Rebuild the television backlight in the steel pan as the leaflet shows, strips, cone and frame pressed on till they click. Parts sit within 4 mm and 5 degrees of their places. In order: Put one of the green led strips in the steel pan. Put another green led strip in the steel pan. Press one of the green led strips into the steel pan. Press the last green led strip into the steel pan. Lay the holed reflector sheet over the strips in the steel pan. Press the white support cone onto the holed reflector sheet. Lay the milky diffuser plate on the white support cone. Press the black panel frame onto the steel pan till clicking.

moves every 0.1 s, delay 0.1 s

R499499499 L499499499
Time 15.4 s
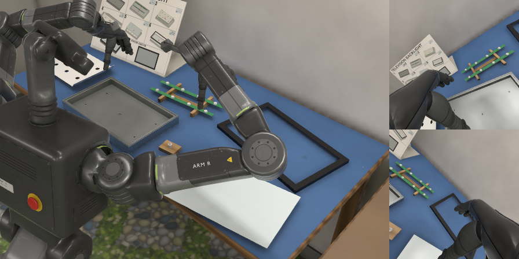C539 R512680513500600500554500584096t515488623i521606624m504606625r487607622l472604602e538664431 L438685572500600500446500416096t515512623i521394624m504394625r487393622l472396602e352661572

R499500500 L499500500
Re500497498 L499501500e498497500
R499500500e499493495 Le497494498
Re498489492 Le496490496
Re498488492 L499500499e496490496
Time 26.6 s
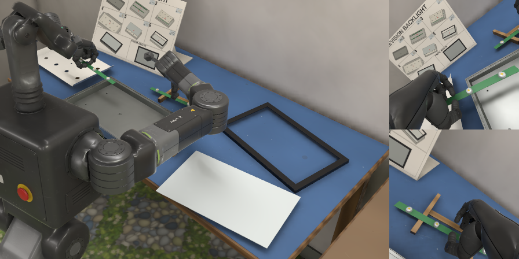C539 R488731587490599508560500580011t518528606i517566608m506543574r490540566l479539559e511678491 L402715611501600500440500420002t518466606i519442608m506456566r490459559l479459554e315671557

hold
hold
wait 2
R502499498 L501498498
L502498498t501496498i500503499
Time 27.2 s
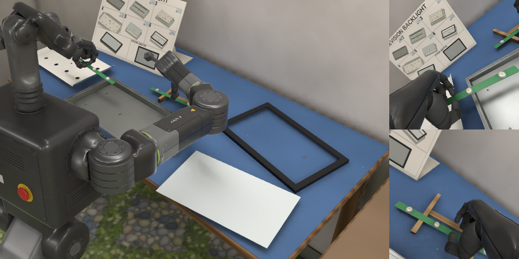C539 R488731587490599508560500580011t518528606i517566608m506543574r490540566l479539559e511678491 L402715611500600500440500420002t518466606i519442608m506456566r490459559l479459554e315671558

hold
hold
hold
R500503498
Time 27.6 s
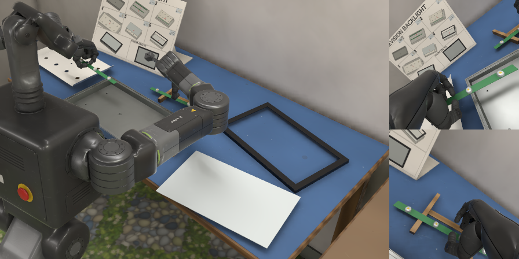C539 R488731587489599508560500580011t518528606i517566608m506543574r490540566l479539559e511678490 L402715611500600500440500420002t518466606i519442608m506456566r490459559l479459554e316671558

R500507498
R501512498500500501500
R501514499
R501514499
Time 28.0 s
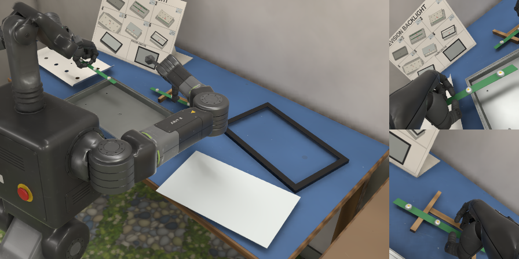C539 R488735587489599508560500580011t518528606i517566608m506543574r490540566l479539559e511680490 L402715611500600500440500420002t518466606i519442608m506456566r490459559l479459554e316671558

R500510498
R500504498
hold
hold
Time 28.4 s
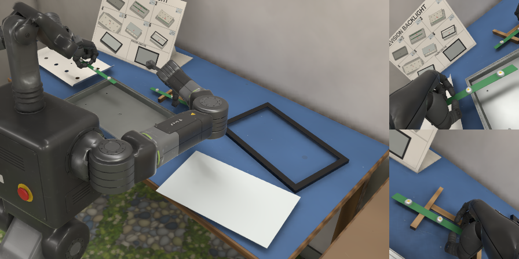C539 R488739587489599508560500580011t518528606i517566608m506543574r490540566l479539559e511682490 L402715611500600500440500420002t518466606i519442608m506456566r490459559l479459554e316671558

R500499499t499502500i500497500
Rt500505500i501495500
hold
Ri500495500
Ri500495500
Rt500501500i501495500
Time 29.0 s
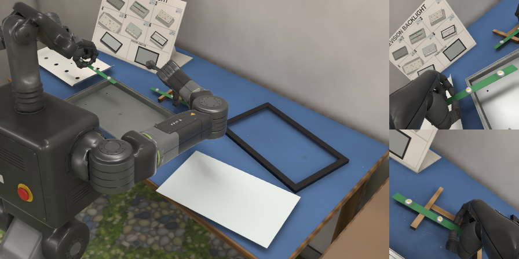C539 R488739587489599508560500580004t518533606i518560608m506543574r490540566l479539559e511682490 L402715611500600500440500420002t518466606i519442608m506456566r490459559l479459554e316671558

Rt500500501i500499500
Rt500500499i500498498m500500499r500500499
Rt500501498i500498498m500500497r500500497l500500497
Rt500503498i501496498l501500497
Rt500503499m500500497r500500497
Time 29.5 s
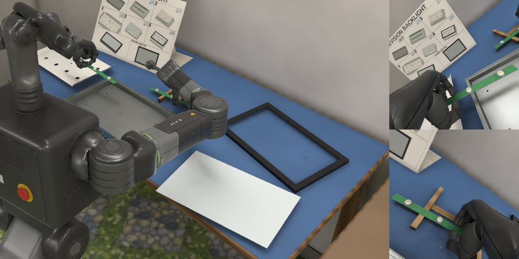C539 R488739587489599508560500580003t518533605i518558607m506544572r490540564l479539557e511682490 L402715611500600500440500420002t518466606i519442608m506456566r490459559l479459554e316671558

Ri500497500m500500497r500500497l501501498
Rm500500497l500500498
Rm500500497r500500497l500500498
R500495499m500500497r500501498l500501498 L502499496
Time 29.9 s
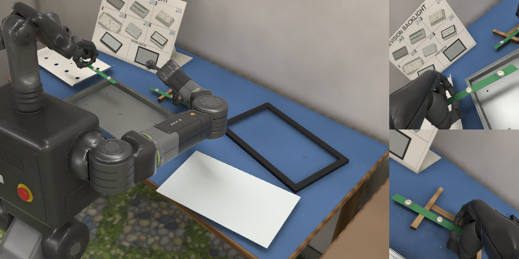C539 R488739587489599508560500580002t518533606i518558608m506544568r490540561l479540555e511682490 L402715611500600500440500420002t518466606i519442608m506456566r490459559l479459554e316671558

R500488499 L506499491500501500500
R501475496 L513498482500502500500
R502462491 L519498472501503500500
R504459479500502500500 L525498463501505501500
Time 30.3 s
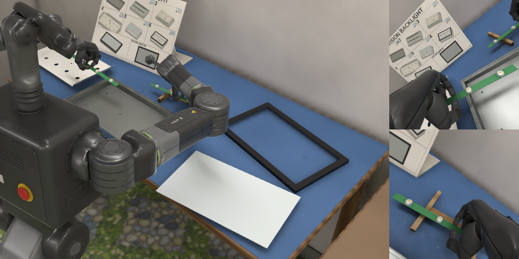C539 R488730586489599508560500580002t518534606i518558608m506544566r491541560l479541554e513677489 L407715604500600500437500422002t518466606i519442608m506456566r490459559l479459554e317671559

R505467463500503500500 L529498458500506501500e513497508
R507480450500504500500 L530498458500506500500e516496509
R508491444500504500500 L528498461500505500500
R508497443500504500500 L523500468499504500500
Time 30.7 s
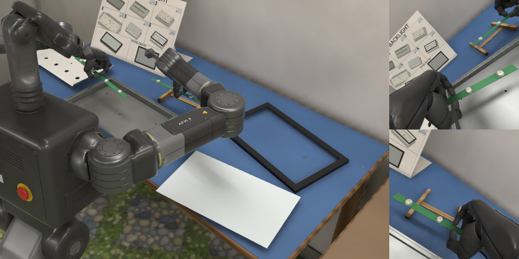C539 R491721568490599510564499577002t518534606i518558608m506544566r491541560l479541554e523672477 L419715588500600500431500427002t518466606i519442608m506456566r490459559l479459554e323670562

R507499442500505500500 L517499477499503500500
R507499444500504500500 L509499487
R507499445500504500500 L503499494
R506499454499504500500
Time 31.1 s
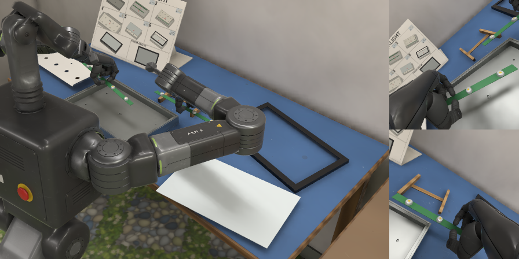C539 R495720545491599512569498572002t518534606i518558608m506544566r491541560l479541554e532672459 L424715582500600500430500429002t518466606i519442608m506456566r490459559l479459554e327670564

R504499468
R502500481499501500500 L500499499
hold
R500500497
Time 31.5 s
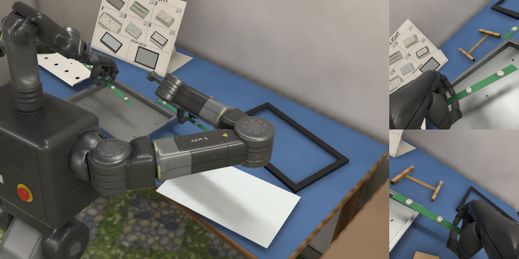C539 R496720536491599511571498571002t518534606i518558608m506544566r491541560l479541554e535672452 L424715581500600499430500429002t518466606i519442608m506456566r490459559l479459554e327670564

hold
L500498499501500500500
hold
hold
hold
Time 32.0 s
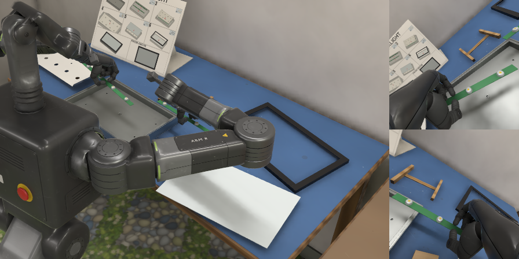C539 R496720536491599511571499571002t518534606i518558608m506544566r491541560l479541554e535671452 L424715581500600500429500429002t518466606i519442608m506456566r490459559l479459554e327670564

hold
R499499500 L499499500
hold
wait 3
B501506500
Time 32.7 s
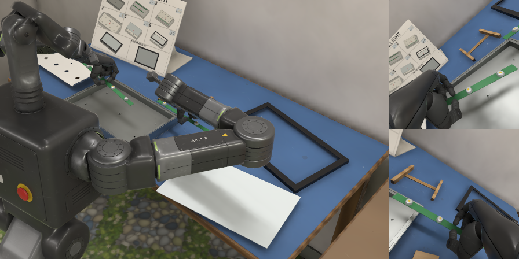C539 R496720536491599511571499571002t518534606i518558608m506544566r491541560l479541554e535671453 L424715582500600500430500429002t518466606i519442608m506456566r490459559l479459554e327670564

B502517501
B504529501
B506539502
L496501502 B507548502
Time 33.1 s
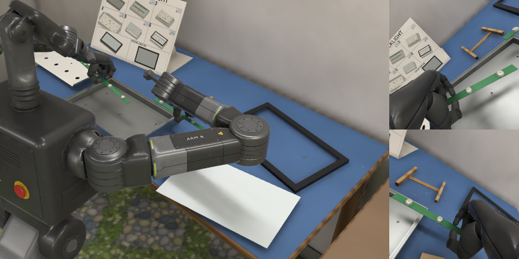C539 R489720541491599511571499571002t518534606i518558608m506544566r491541560l479541554e526671461 L417715587499600501430500429002t518466606i519442608m506456566r490459559l479459554e318670571

B508555502
Ri501496497r499501499 B508559502
R499499499 B508560503
B508560503
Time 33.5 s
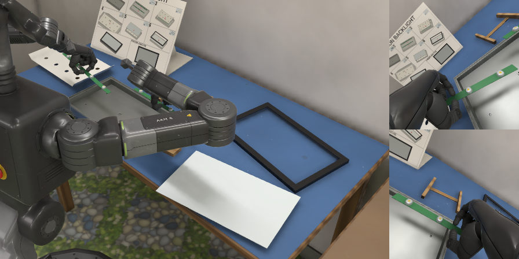C539 R469720559491599511570499571002t518534606i518558608m506544566r490542559l479541554e506672478 L397716604500600500430500428002t518466606i519442608m506456566r490459559l479459554e297670587

B508557503
B507551502
B506543502
B505534501
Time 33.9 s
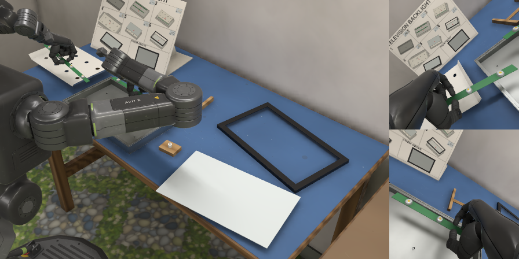C539 R449720575491599510569499572002t518534606i519558607m506544566r490542559l479541553e489672494 L376716620500600500431500428002t518466606i519442608m506456566r490459559l479459554e279670601

B503523501
B501511500
hold
hold
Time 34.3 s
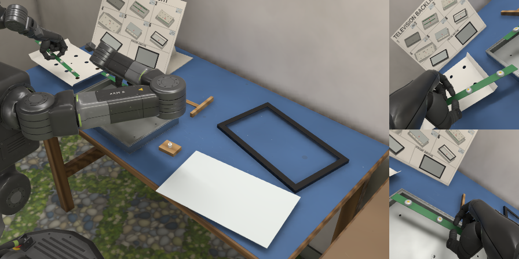C539 R443720581491599510569499572002t518534606i519558607m506544566r490542559l479541553e484672497 L370715625500600500431500428002t518466606i519442608m506456566r490459559l479459554e274670605

hold
hold
Ri500497499
hold
